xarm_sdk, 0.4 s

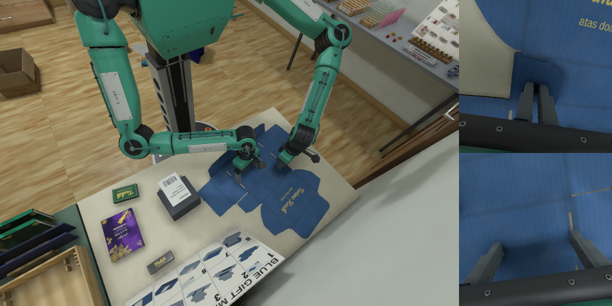R 535 -15 817, 25 4 -97, 15 -99 0, 96. L 598 131 822, 1 -11 -99, 14 -98 11, 8. Base. Camera 749 -364 1613, -36 37 -86, 61 79 9
right.set_servo_cartesian([534.7, -14.8, 816.7, 180.0, -14.7, 8.4])
right.set_gripper_position(743)
left.set_servo_cartesian([597.9, 130.8, 821.6, 173.9, 0.1, 8.0])
left.set_gripper_position(59)
base.move(0.0, 0.0, 0.0)

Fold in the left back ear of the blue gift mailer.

right.set_servo_cartesian([533.4, -15.4, 798.9, 180.4, -14.1, 8.8])
right.set_gripper_position(742)
left.set_servo_cartesian([600.2, 131.6, 819.6, 173.8, 0.2, 8.0])
left.set_gripper_position(68)
